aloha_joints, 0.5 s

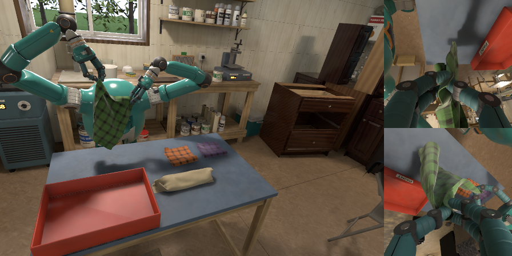R joints 159 74 -55 105 133 -100 -42, 336 -90 406, 22 41 -89, -65 74 17, 0, tips 0 -4 142, 12 8 145, -12 8 145. L joints 150 89 -65 132 -47 64 88, 322 53 291, 15 -63 -76, 99 8 14, 0, tips 0 3 143, 12 -5 144, -12 -6 145. Torso joints 322. Base. Camera 1330 -113 689, -79 40 -46, 40 91 11
[2.624, 1.545, -1.131, 2.312, -0.825, 1.123, 1.541, 0.00, 0.000, 0.003, 0.143, 0.012, -0.005, 0.144, -0.012, -0.006, 0.145, 2.772, 1.284, -0.966, 1.830, 2.319, -1.743, -0.734, 0.00, 0.000, -0.004, 0.142, 0.012, 0.008, 0.145, -0.012, 0.008, 0.145, 0.322, 0.000, 0.000, 0.000]

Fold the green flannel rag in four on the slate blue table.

[2.661, 1.409, -0.939, 2.184, -0.772, 1.534, 1.655, 0.00, 0.000, -0.012, 0.133, 0.012, 0.006, 0.139, -0.012, 0.008, 0.138, 2.716, 1.304, -0.867, 1.961, 2.364, -1.703, -0.494, 0.00, 0.000, 0.011, 0.134, 0.012, -0.007, 0.138, -0.012, -0.005, 0.139, 0.322, 0.000, 0.000, 0.000]
